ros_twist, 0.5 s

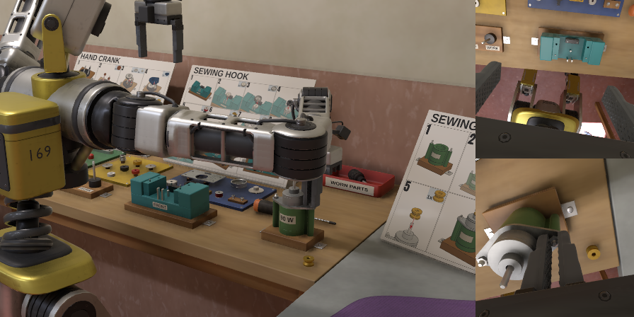R 389 -358 101, 0 0 -100, 4 -100 0, 9. L 346 52 367, 0 0 -100, 0 -100 0, 110. Base. Camera -667 -1100 608, 71 64 -31, 67 -74 0

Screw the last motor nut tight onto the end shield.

right_twist: {linear: {x: 0.000, y: 0.000, z: 0.000}, angular: {x: 0.00, y: 0.01, z: -2.17}}
right_gripper: {position: 0.000}
left_twist: {linear: {x: 0.000, y: 0.000, z: 0.000}, angular: {x: 0.00, y: 0.00, z: 0.00}}
left_gripper: {position: 0.110}
cmd_vel: {linear: {x: 0.000, y: 0.000}, angular: {z: 0.000}}
